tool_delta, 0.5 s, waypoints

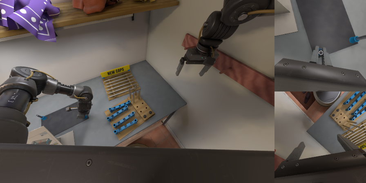R 265 334 345, 0 100 0, -100 0 2, 110. L -443 718 270, -50 86 -1, -2 0 100, 11. Base. Head 1 54. Camera 775, 0 82 57, 100 0 0

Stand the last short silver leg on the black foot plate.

R500500500 L498500501500500500523 B500500500
